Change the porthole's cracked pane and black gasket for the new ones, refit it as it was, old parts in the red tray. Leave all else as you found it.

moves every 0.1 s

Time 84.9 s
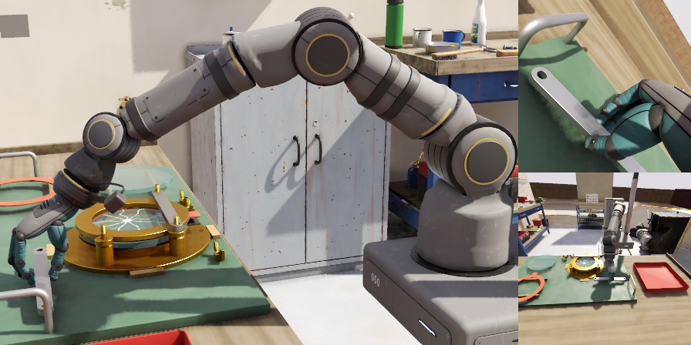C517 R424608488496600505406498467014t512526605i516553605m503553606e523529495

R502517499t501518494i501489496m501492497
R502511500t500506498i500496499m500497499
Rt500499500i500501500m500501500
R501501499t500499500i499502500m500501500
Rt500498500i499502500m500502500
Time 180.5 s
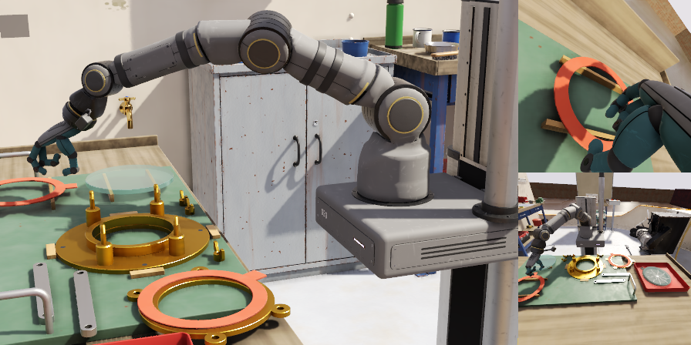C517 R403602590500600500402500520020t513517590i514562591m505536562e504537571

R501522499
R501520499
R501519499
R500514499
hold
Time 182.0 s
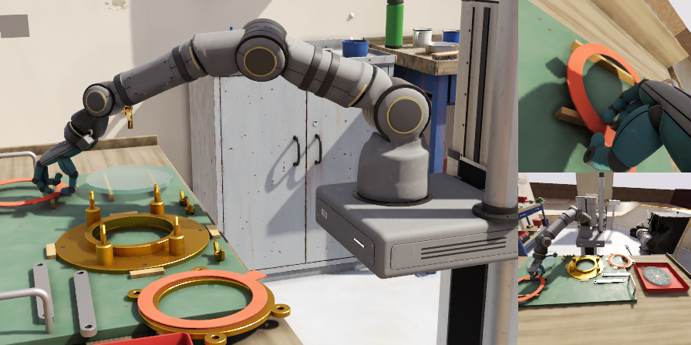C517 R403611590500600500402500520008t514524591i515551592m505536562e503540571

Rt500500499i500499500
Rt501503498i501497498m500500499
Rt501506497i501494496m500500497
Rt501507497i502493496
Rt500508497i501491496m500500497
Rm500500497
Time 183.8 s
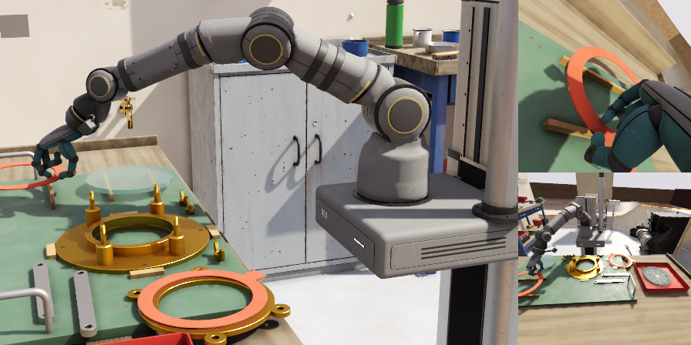C517 R403601590495600500402495520008t514524591i515552592m505538553e506535570

R501461499
R501466499501500503500
R501477499
hold
hold
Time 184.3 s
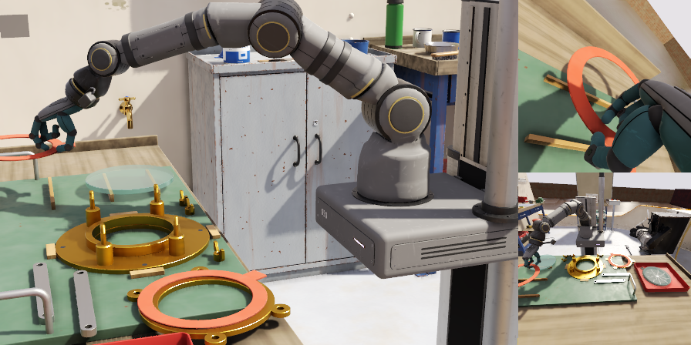C517 R403590590492600501402492520008t514524591i515552592m505538553e509530570

hold
hold
R511500489
R522500480e516482486
R534500469
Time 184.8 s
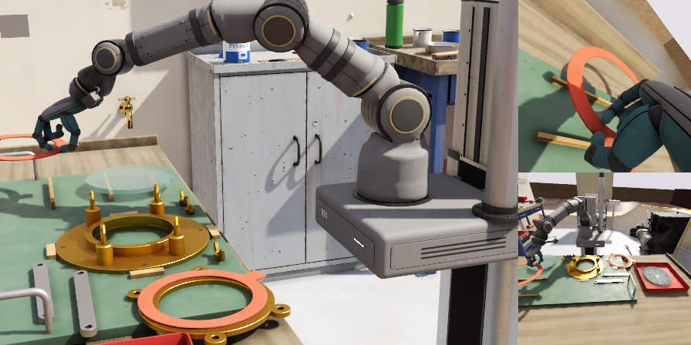C517 R406589586491600501402491519008t514525590i515552592m505538553e511527568

R541500463499500499500
R545500460
R546501459499500498500
R546501459
R546501459500500498500
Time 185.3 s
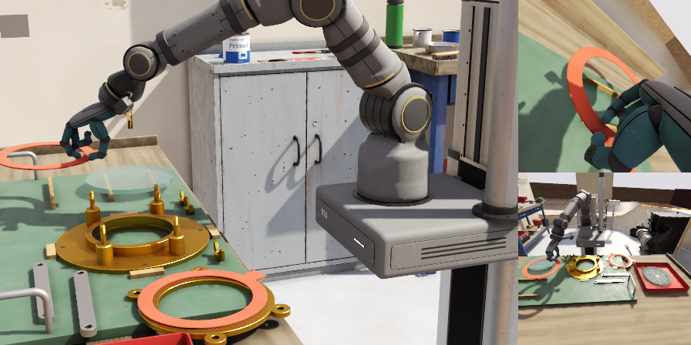C517 R423589571492600500402492520008t514525590i515552592m505538553e525516559

R547501459
R547501458500499498500
R546501458
R546501458
R546501458500500498500
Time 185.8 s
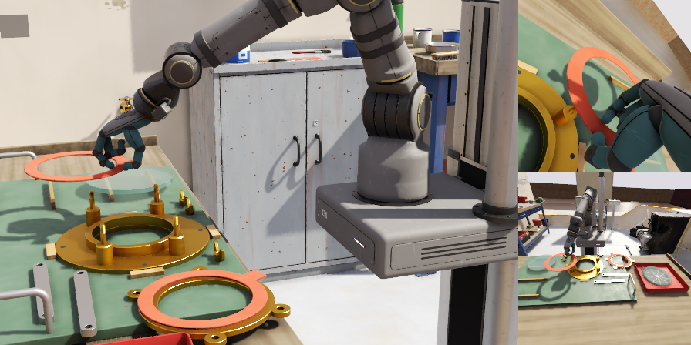C517 R442589555494600500402494519008t514525590i515552592m505538553e540510552

R547501458
R547501458499500498500
R546501458
R545501459e538499491
R542504461500499498500t500507497i502490494e535502490
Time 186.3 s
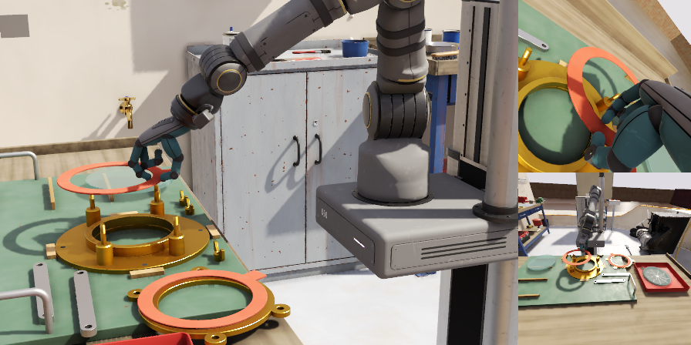C517 R460589539495600499402496519008t514525590i515552592m505538553e556509548

R534511469e525504489
R524519478
R513526488
R506528494
R502522497
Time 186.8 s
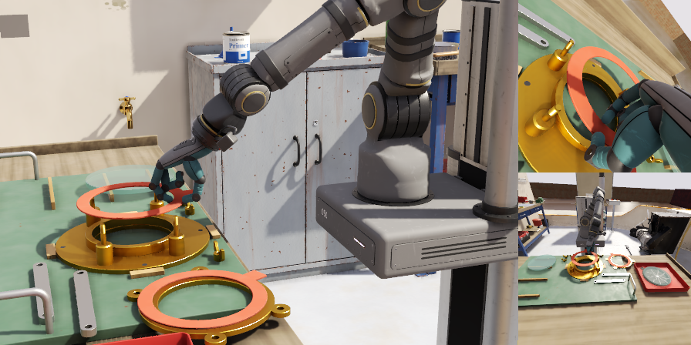C517 R467597532497600499402497518008t514524591i515552592m505538553e562511542

hold
hold
hold
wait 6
R499503498
R498506498499500499500
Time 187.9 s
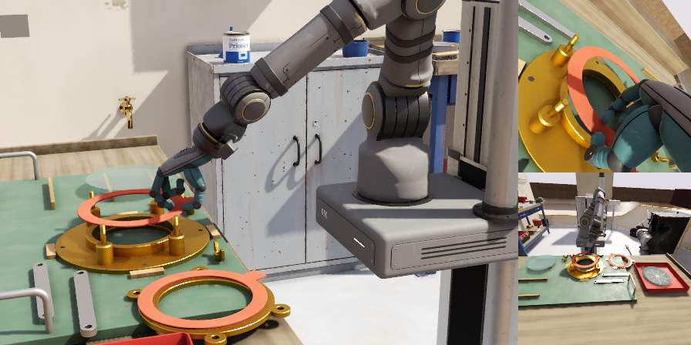C517 R467599532497600499402497518008t514524591i515552592m505538553e561512541

R498508498
R498509498499500498500
R499510498
R499511499
R500511499500500499500
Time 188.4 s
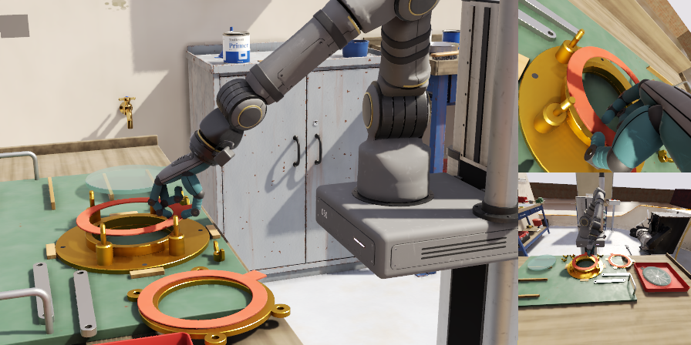C517 R467603531499600498402499518008t514524591i515552592m505538553e558513540

R500511499
R500511499
R500511499
R500509499500500501500
R500508499t500505498i502492495
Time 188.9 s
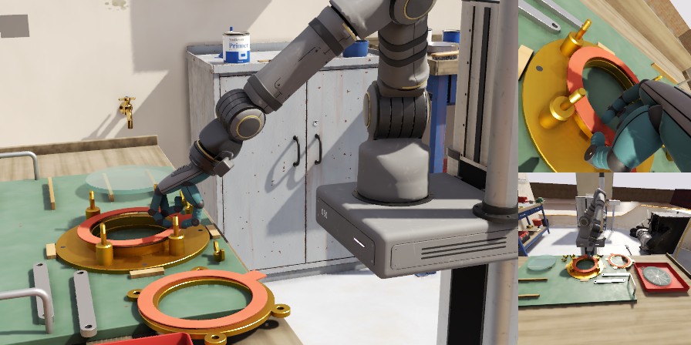C517 R467607531500600498402500518008t514524591i515552592m505538553e556514538

R501506499t500502500i501497499
Rt500499500i500501500
Rt500498500i499502500
Rt500498500i499503500
Rt499494501i499507500m500499503
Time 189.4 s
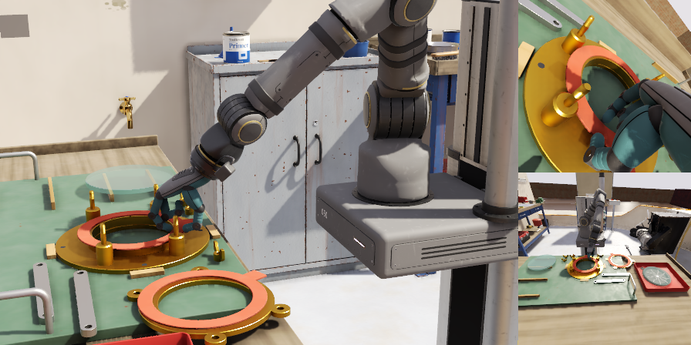C517 R467608532499600498402499518010t514523591i515553592m505538553e556514537

Rt499493500i499509500m500499506
Rt499495500i499507499m500498506
Rt500498499m500500505
Rm500500504
Rm500501503
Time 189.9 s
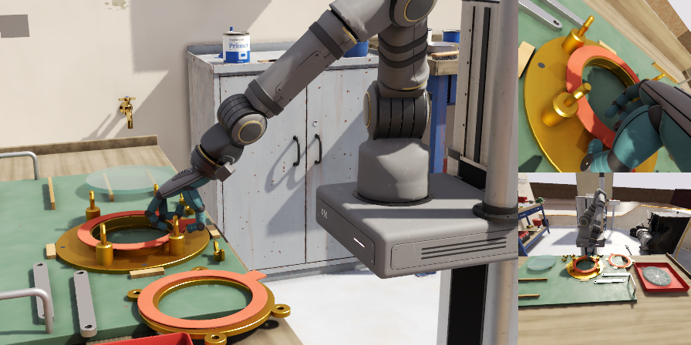C517 R467608532499600498402499518020t514517590i514562591m505536560e556514537

hold
hold
R500486499m500500501
R500472499
R500458499
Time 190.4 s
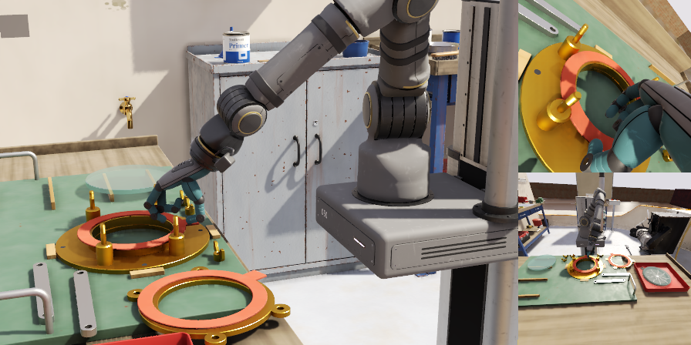C517 R467603531499600498402499518020t514517590i514562591m505537562e557513539

R500453499
R500456499
R500463499
R500477499
R500488499
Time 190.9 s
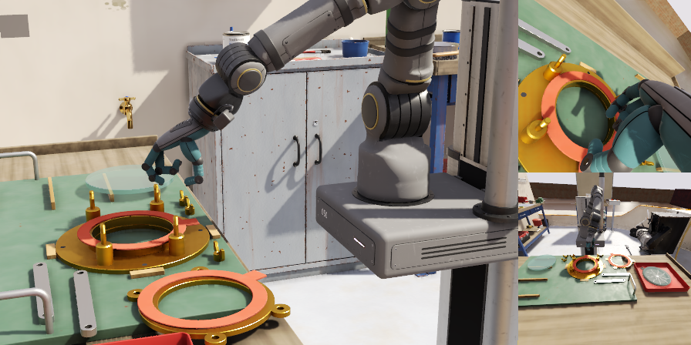C517 R467588531499600498402499518020t514517590i514562591m505537562e563509546

hold
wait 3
Rt500500501i500501502
Rt501496507i500506509m499501510
Rt501486513i501516513m498512529
Rt501477512i503521510m498531539
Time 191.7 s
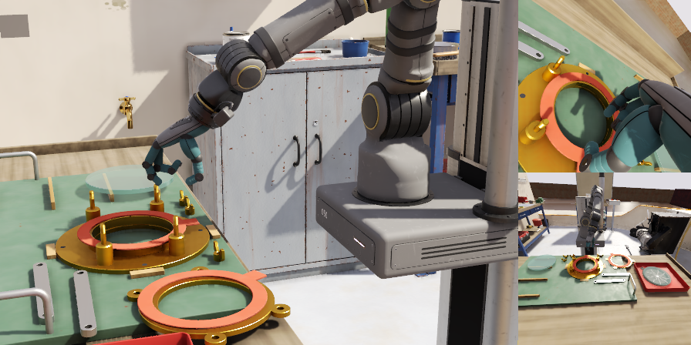C517 R467587531499600498402499518029t514512597i513570601m505537574e563509547

Rt499478506i504517504m499549531
Rm500538515
Rt498493499i502505499m500523502
Rm500511500
hold
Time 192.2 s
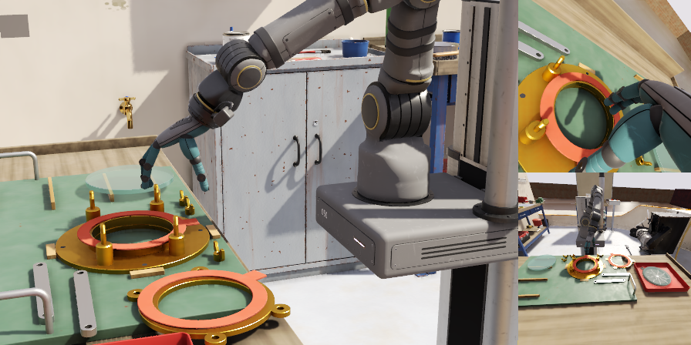C517 R467587531499600498402499518081t513490603i518588604m503586605e563509547

Ri500501500m500504500
hold
R495500504501499499500t500505501i500489501m500495499
R486499514501496497500t500511501i500484501m500489500
R474498526501493495500t500512501i500486501m500488500
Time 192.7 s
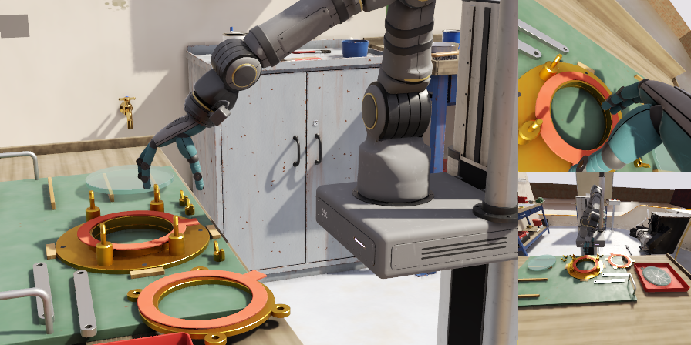C517 R465587534501600499401501516070t513497604i518577605m503582605e561508548

R463497537500491493500t500513500i500488500m500487500
R457495544500489492500t500512500i500487500m500488500
R454494547500488492500t500512500i500488500m500488500
R456494551500488492500t500512500i500495500m500488500
R460496555500487493500t500501500m500499500
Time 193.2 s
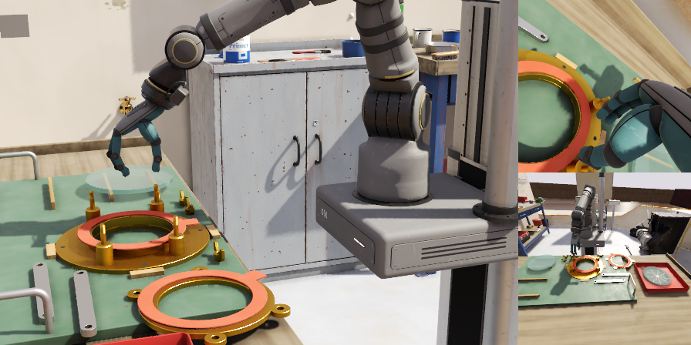C517 R448586552513599500401513501037t512514605i518562605m503564605e544508556

R471497559500487496500t501505499i500496499m500499499
R484498563499487502500t500502500i500498500m500497500
R496499566499488506500t500504500
R504499568499488509500t500500501m500501500
R509500568499489509500t500506500i500496500m500499500
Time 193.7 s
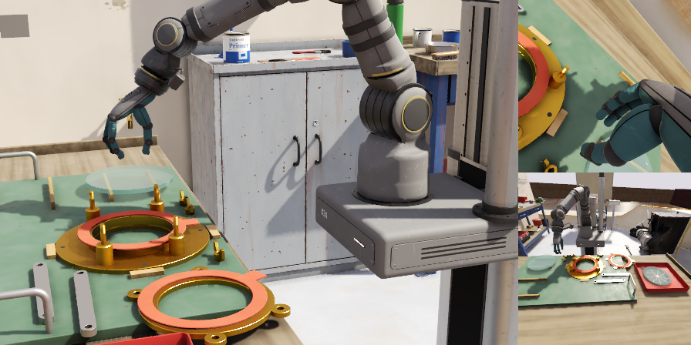C517 R443585577509600501402509484033t513516605i518560605m503563605e536508566

R511500567499489509500t500502500i501500500
R513500564499489510500t500505499i500498500m500497500
R516500559498491513500t500499500i500502500
R520500550497493516500
R525501541495496519500
